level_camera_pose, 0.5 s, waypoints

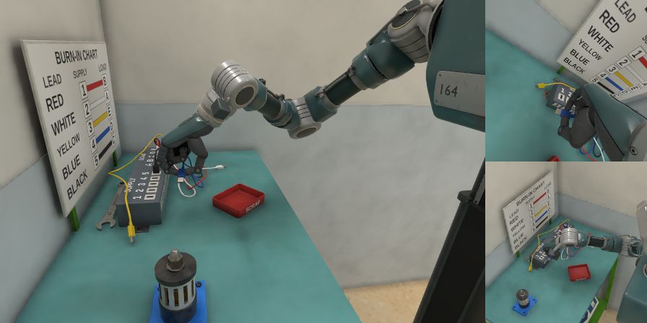R -121 263 534, -2 100 1, -100 -2 0, 4, tips 18 33 106, 19 59 108, 6 45 63, -10 43 56, -22 42 51. Base. Camera 1194, 2 39 92, 100 -4 0
R470566383498600501400498500004t500500500i500500500m500500500r500500500l500500500 B500500500

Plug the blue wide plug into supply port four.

R459566400494593537400497490000t501506497i501492496
